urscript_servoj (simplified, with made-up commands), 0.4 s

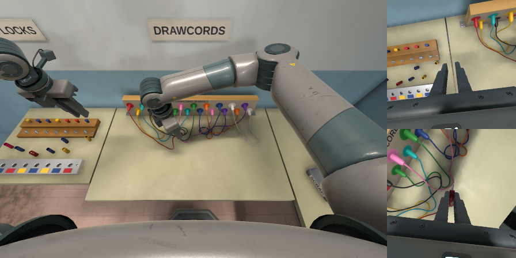R joints 83 1 -100 102 -102 93 -13, 480 67 95, 8 -20 -98, -90 -43 1, 12. L joints 104 77 -107 126 -99 78 -130, 501 423 206, 21 0 -98, 0 -100 0, 20. Torso joints 796. Base. Head 0 56. Camera 127 3 663, 56 0 -83, 0 -100 0
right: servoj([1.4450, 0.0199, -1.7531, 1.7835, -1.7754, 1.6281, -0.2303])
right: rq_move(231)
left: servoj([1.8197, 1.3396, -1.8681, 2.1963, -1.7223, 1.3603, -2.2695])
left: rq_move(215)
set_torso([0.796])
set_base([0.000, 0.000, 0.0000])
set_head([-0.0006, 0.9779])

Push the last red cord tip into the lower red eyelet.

right: servoj([1.5027, -0.0681, -1.7752, 1.5813, -1.8335, 1.4731, -1.0408])
right: rq_move(255)
set_base([0.000, 0.000, 0.0001])
